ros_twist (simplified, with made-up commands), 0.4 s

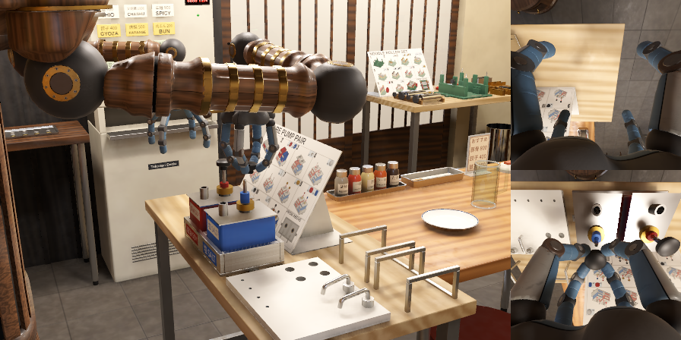R 534 90 233, 0 0 -100, 71 71 -1, 33, tips 0 -27 178, 26 0 178, 0 26 178, -27 -1 178. L 498 571 193, 1 -1 -100, -70 71 -1, 176, tips 0 98 179, 97 0 179, 0 -98 179, -98 0 179. Base. Camera -25 -1191 639, 39 87 -29, 91 -42 -2

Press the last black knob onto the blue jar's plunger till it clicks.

right_twist: {linear: {x: -0.006, y: 0.002, z: -0.002}, angular: {x: 0.00, y: 0.00, z: 0.00}}
right_gripper: {position: 0.019}
right_thumb: {thumb_x: 0.000, thumb_y: 0.000, thumb_z: 0.000}
right_index: {index_x: 0.000, index_y: 0.000, index_z: 0.000}
right_middle: {middle_x: 0.000, middle_y: 0.000, middle_z: 0.000}
right_ring: {ring_x: 0.000, ring_y: 0.000, ring_z: 0.000}
left_twist: {linear: {x: 0.000, y: -0.001, z: 0.001}, angular: {x: 0.00, y: 0.00, z: 0.00}}
left_gripper: {position: 0.176}
left_thumb: {thumb_x: 0.000, thumb_y: 0.000, thumb_z: 0.000}
left_index: {index_x: 0.000, index_y: 0.000, index_z: 0.000}
left_middle: {middle_x: 0.000, middle_y: 0.000, middle_z: 0.000}
left_ring: {ring_x: 0.000, ring_y: 0.000, ring_z: 0.000}
cmd_vel: {linear: {x: 0.000, y: 0.000}, angular: {z: 0.000}}
